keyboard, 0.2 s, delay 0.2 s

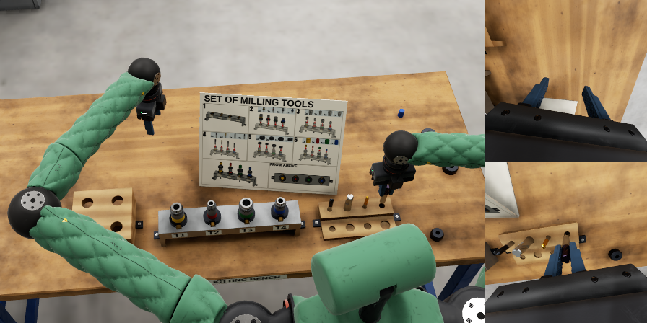R 405 1517 958, 0 100 0, 99 0 15, 15. L -269 1474 1177, 0 100 0, 18 0 98, 65. Base. Camera 2426, 0 82 57, 100 0 0

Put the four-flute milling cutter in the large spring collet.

R> a39 r26 s5 x15 L> f1
